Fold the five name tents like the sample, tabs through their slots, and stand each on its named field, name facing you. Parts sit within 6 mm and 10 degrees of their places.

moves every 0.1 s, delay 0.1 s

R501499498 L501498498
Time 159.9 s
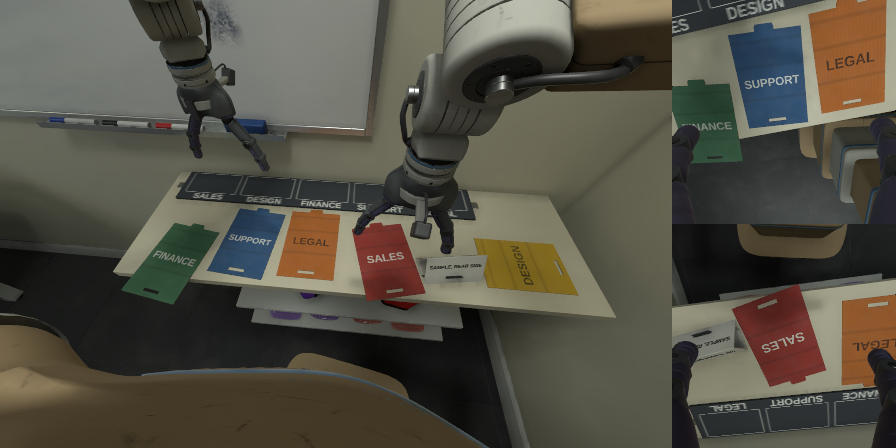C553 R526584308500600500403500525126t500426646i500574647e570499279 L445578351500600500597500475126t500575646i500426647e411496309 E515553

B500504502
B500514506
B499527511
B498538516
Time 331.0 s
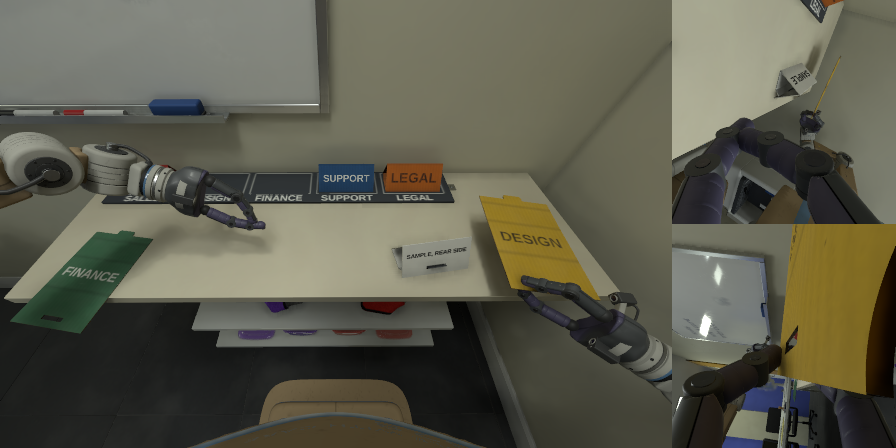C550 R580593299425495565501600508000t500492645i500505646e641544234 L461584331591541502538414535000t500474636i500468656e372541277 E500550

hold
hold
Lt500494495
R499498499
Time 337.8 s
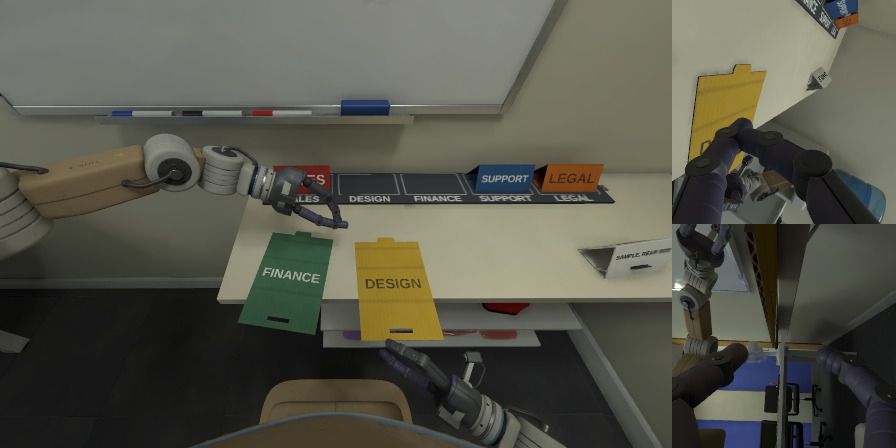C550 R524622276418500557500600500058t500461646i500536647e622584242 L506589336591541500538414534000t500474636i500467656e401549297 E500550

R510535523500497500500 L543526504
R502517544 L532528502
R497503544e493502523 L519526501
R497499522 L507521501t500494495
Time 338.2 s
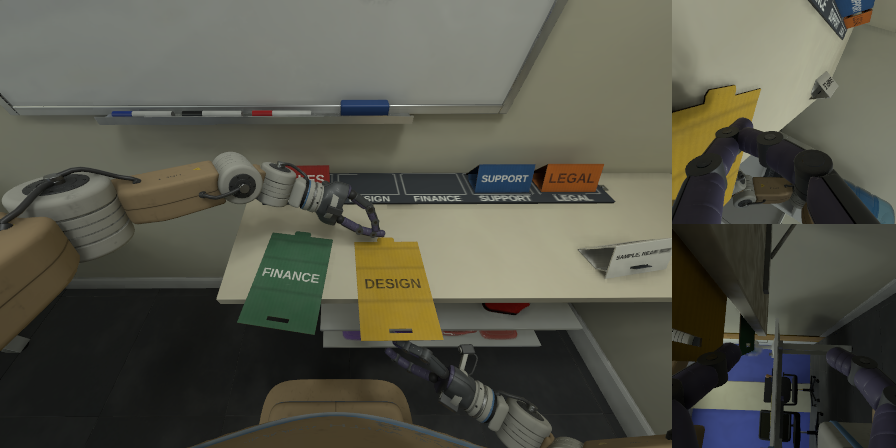C550 R529636286415499553499600500065t500459646i500541646e617588244 L525600338591541499538414534000t500474636i500467656e420555300 E500550

R499498504 L500516499i500514498
L499512498
L498508499i500514499
L499507499500500501500t500493494i500515499
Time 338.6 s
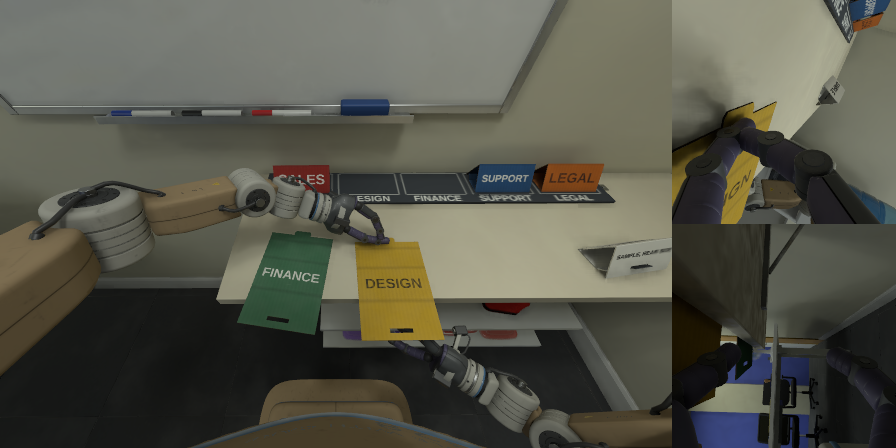C550 R529636292415500553500600500065t500459646i500541646e617588248 L527607338592540500538414534000t500475637i500470655e424559299 E500550

Li500516499
Lt500492492i500518499
Lt500489489i500519498
Lt500491491i500521498
L500505500t500490491i500522497
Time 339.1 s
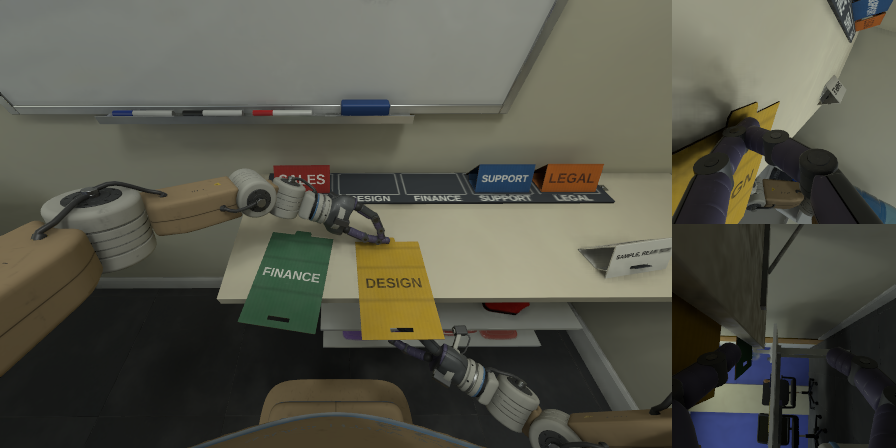C550 R529636292415500553500600500065t500459646i500541646e617588248 L527607338591540499538414534000t500478638i500472656e425559300 E500550

R499499500 Lt500489490i500524497
Lt500490491i500518499
Lt500491491i500512500
Lt500485486i500508500
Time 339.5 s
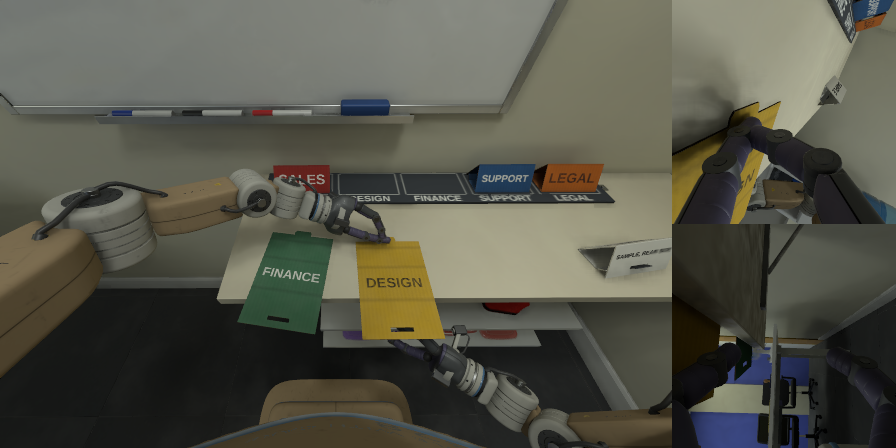C550 R528636292415500553500600500065t500459646i500541646e616588248 L527607338591540499538414534000t500481640i500474658e425559300 E500550

Lt500486489
R500496499 Lt500484487i500510499
R499481498499499500500 Lt500482485i500513498
R498464497497499500500 Lt500485487i500515498
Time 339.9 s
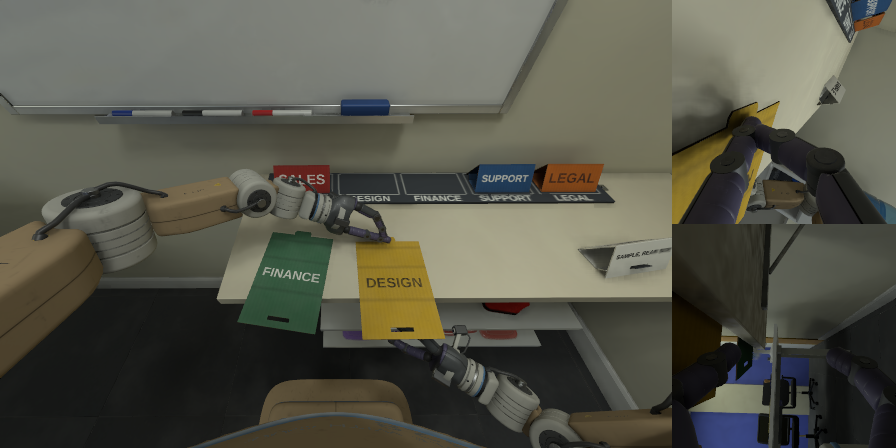C550 R528635292415500553500600500065t500459646i500541646e617588248 L527607338592540499538414534000t500483641i500474658e425559300 E500550

R499453500494499500500 Lt500483486i500509499
R500450503491499500500 Lt500484486i500507499
R500451509491499501500 Lt500482485
R499452515491499501500 Lt500484487i500506500
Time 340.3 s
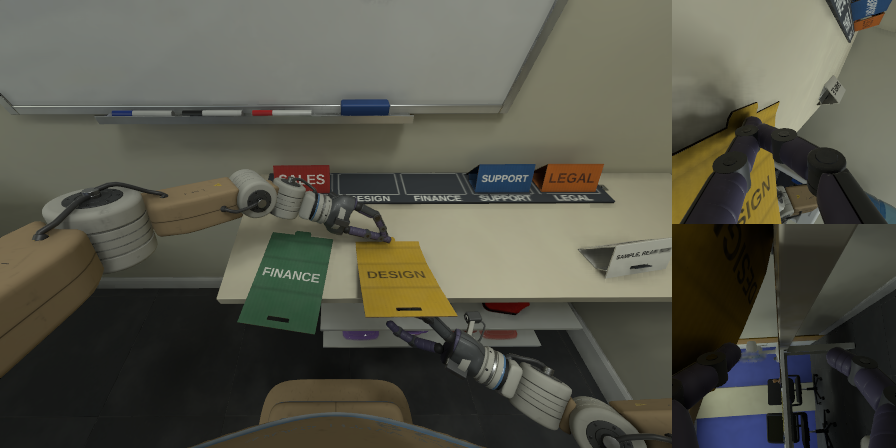C550 R528616293415506552501599489065t500459646i500541646e627575250 L527607338592540499538414534000t500484642i500474658e425559299 E500550

R499454522490499500500t500499500 Lt500484486
R499458527490499500500 Lt500485487
R499462533490500500500 Li500509499
R500468537490500500500e502476517 Lt500486488i500511499
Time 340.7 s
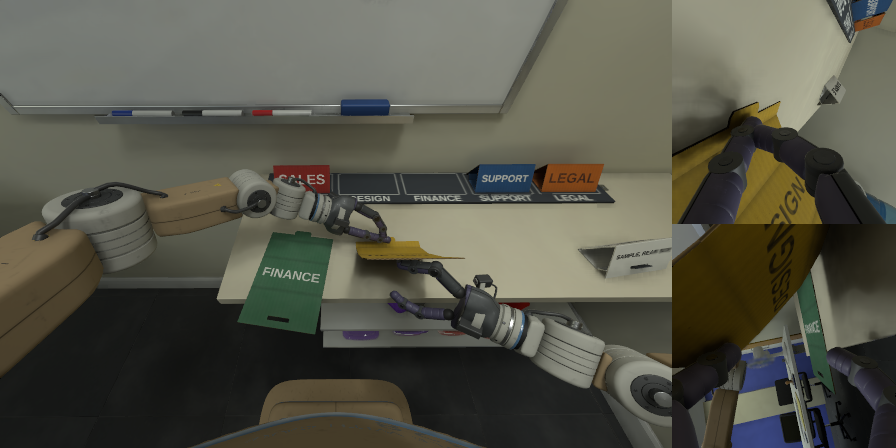C550 R528597303415514550500597474065t500459646i500541646e634561252 L527608338592540499538414534000t500483640i500474658e425559299 E500550

R500475540490500500500e499479521 Lt500486488i500514499
R499480544490500500500 Li500516498
R499487548489500500500 Li500518497
R499493547489500500500 Li500510499
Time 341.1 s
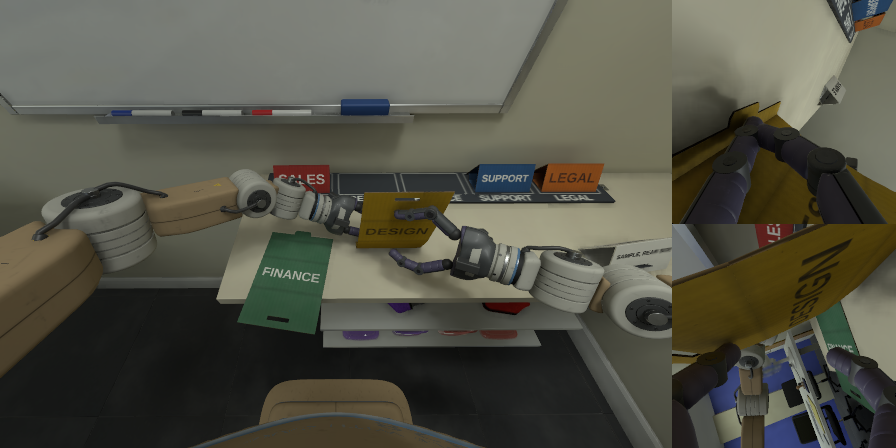C550 R528587322415521548500592460066t500459646i500541646e633552260 L527607338592540499538414534000t500485642i500475658e425559299 E500550

R500498536491500499500t500499500 Li500508499
R500500525494500499500 Li500507499
R499501513 Lt500481484i500506499
R499499500500501500500
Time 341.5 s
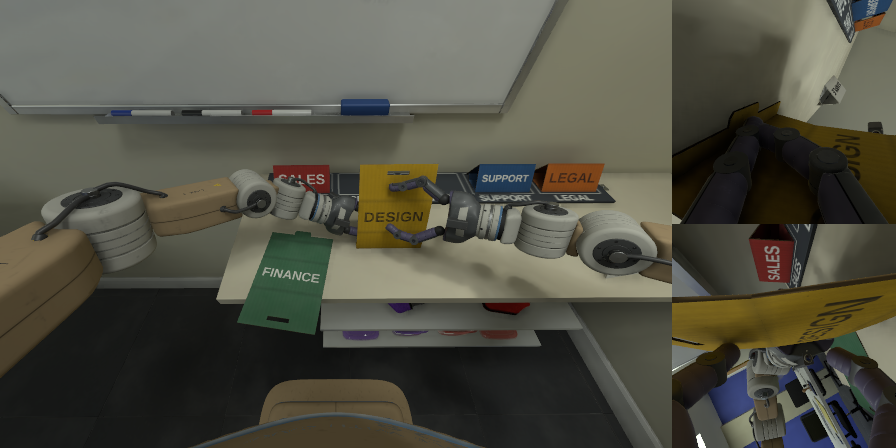C550 R528587336414527544501586449066t500458646i500541646e629550269 L527607338592540499538414534000t500485642i500475658e424559299 E500550

R499497479504501500500 Lt500482486i500507499
R500497460509500500500 Lt500481485
R500501451511500500500
R499507450511500500500e509508476
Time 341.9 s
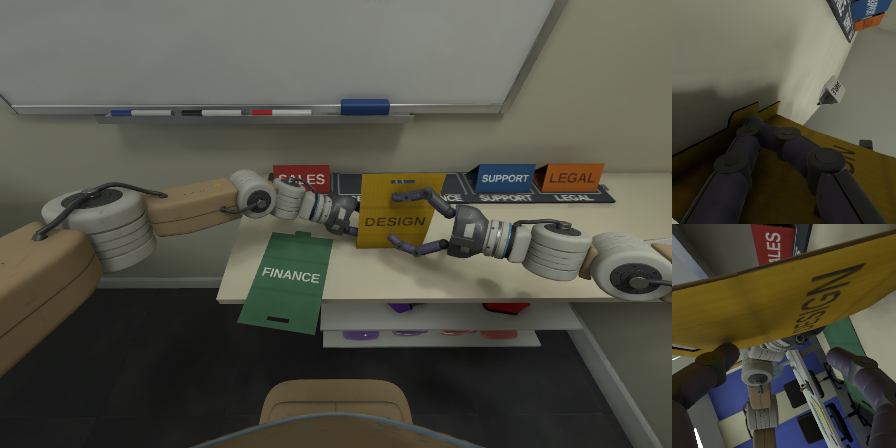C550 R528587325415523547500590457067t500458646i500541646e631551265 L527607338592540499538414534000t500485642i500475658e424559299 E500550

R499515453510500500500t500501500e505511480
R499521456511500501500
R499528460511500501500 Li500507499
R499533464511500501500 Lt500482484
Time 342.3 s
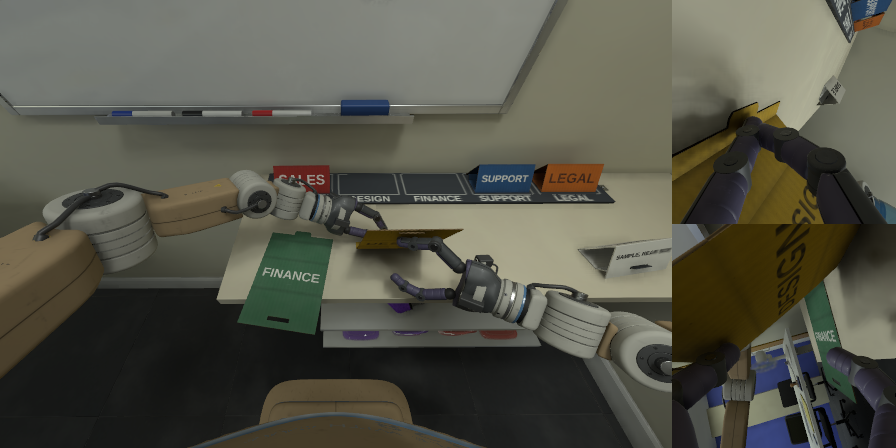C550 R528595306415515550500596472066t500458646i500541646e634556255 L527608338592540499538414534000t500485642i500475658e425559299 E500550

R499538469510499500500 Lt500481484
R499538474509499500500 Lt500481483
R499523485506500500500 Lt500483486
R499507495 Lt500483485
